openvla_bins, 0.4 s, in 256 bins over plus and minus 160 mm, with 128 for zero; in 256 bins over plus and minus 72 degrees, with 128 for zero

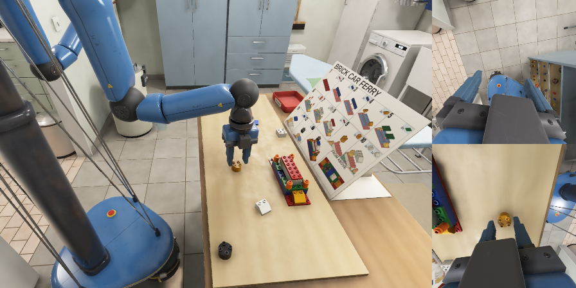R 67 49 723, -2 79 61, -97 13 -19, 41. L -513 -418 1133, 6 65 75, 96 17 -21, 94. Base. Camera 531, 2 -79 -61

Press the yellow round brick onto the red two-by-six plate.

127 140 137 128 128 128 127 128 128 128 128 128 128 255 128 128 128
